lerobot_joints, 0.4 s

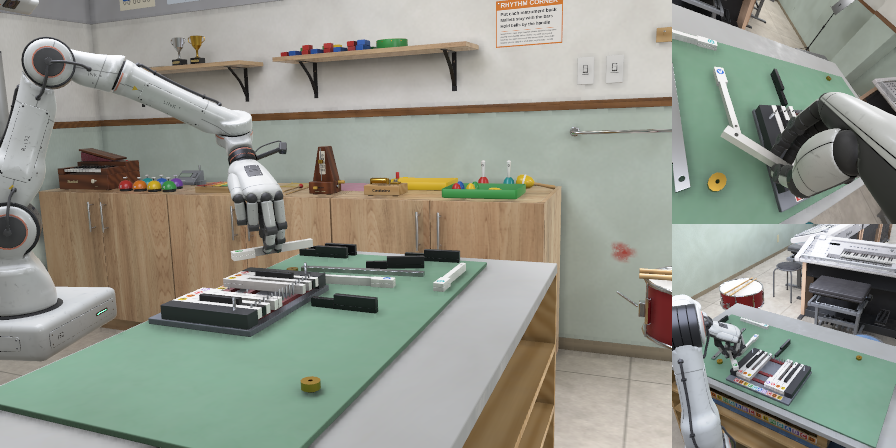R joints -32 12 105 -64 78 86, 579 170 101, 4 1 -100, 56 -83 1, 7, tips 21 53 176, 34 81 178, 8 81 178, -14 60 79, -31 59 72. Torso joints 385. Base. Camera 999 -1211 387, -19 97 -17, 98 18 -4
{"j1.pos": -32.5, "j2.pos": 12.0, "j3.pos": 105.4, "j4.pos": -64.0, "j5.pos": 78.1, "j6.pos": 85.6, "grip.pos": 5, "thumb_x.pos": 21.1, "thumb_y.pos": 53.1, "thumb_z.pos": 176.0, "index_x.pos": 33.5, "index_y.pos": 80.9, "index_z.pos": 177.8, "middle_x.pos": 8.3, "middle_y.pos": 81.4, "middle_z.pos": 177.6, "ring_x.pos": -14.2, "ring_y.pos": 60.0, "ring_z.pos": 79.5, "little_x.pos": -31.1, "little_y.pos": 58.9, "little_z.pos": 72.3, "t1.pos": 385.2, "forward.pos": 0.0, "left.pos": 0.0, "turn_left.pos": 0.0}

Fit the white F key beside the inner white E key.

{"j1.pos": -23.9, "j2.pos": 18.3, "j3.pos": 96.3, "j4.pos": -67.1, "j5.pos": 99.0, "j6.pos": 92.4, "grip.pos": 0, "thumb_x.pos": 23.3, "thumb_y.pos": 71.5, "thumb_z.pos": 169.6, "index_x.pos": 31.7, "index_y.pos": 71.1, "index_z.pos": 174.1, "middle_x.pos": 8.3, "middle_y.pos": 72.9, "middle_z.pos": 173.7, "ring_x.pos": -14.4, "ring_y.pos": 60.4, "ring_z.pos": 79.1, "little_x.pos": -30.5, "little_y.pos": 58.9, "little_z.pos": 72.2, "t1.pos": 385.2, "forward.pos": 0.0, "left.pos": 0.0, "turn_left.pos": 0.0}
